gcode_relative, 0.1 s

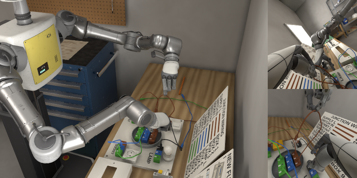R 670 -27 147, -22 28 -93, 75 67 2, 14, tips 15 30 134, 16 72 135, 7 47 80, -11 43 71. L 691 42 291, 7 -34 -94, -21 92 -34, 0, tips 19 -46 123, 19 -58 124, 7 -48 67, -11 -46 60. Base. Camera 912 -895 966, -30 77 -56, 94 35 -3

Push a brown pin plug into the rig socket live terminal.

T1 G91 G1 X2.1 Y-14.1 Z6.9 A-0.2 B0.1 C-1.1 S13.3
T2 G91 G1 X1.6 Y-16.6 Z-0.4 A0.0 B0.0 C0.0 S0.3
